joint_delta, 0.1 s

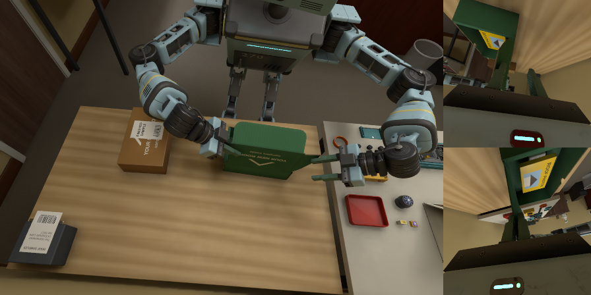R joints 124 33 -79 75 -53 69 -53, 615 -67 175, -4 77 -64, -100 -3 3, 6. L joints 134 41 -96 67 -37 74 -69, 636 182 173, -2 -76 -65, 100 0 -3, 45. Torso joints 293. Base. Camera 954 -96 805, -48 -3 -88, -15 99 5

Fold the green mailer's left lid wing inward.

R501503498505496491511495 L505518500556494476525501 B500500500
